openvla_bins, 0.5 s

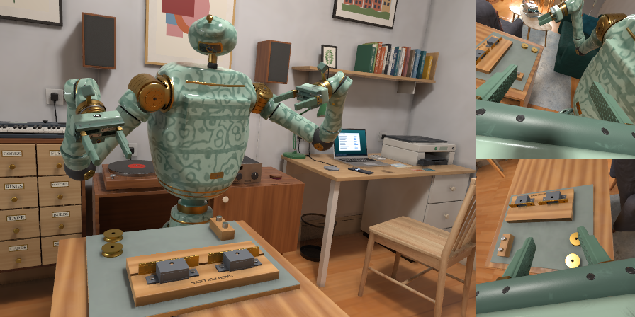R -293 -6 786, 51 76 -40, -77 19 -61, 64. L 156 -177 1077, -88 34 -33, -44 -32 84, 110. Camera 403, 8 -97 -21

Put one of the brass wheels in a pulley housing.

120 203 152 131 121 157 149 128 128 128 128 128 128 255
